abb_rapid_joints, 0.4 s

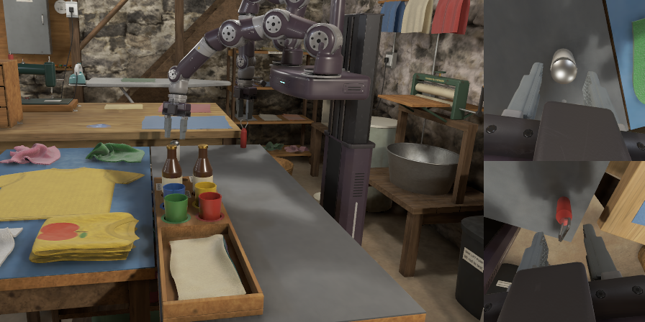R joints 28 -10 82 109 24 -1 -82, 206 -268 141, 0 0 -100, 51 -86 0, 46. L joints -37 73 16 43 -13 50 105, 510 -97 99, 9 16 -98, 86 -51 0, 52. Torso joints 840. Base. Camera 616 1566 486, -21 -94 -28, -98 21 3
T_ROB_R: MoveAbsJ [28.2,-10.3,82.3,108.6,23.8,-0.5,-82.4], vmax, fine, tool0;
T_ROB_R: g_MoveTo 45.6;
T_ROB_L: MoveAbsJ [-36.7,73.3,16.2,42.7,-13.4,49.9,105.1], vmax, fine, tool0;
T_ROB_L: g_MoveTo 51.7;
Set_torso [840.3];
Set_base [0.0,0.0,0.0];

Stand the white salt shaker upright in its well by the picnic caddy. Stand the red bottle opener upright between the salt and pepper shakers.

T_ROB_R: MoveAbsJ [28.0,-10.0,94.5,96.1,23.0,-0.5,-81.4], vmax, fine, tool0;
T_ROB_L: MoveAbsJ [-36.5,77.5,15.0,39.9,-13.5,49.7,104.9], vmax, fine, tool0;
Set_base [0.0,-0.1,0.0];
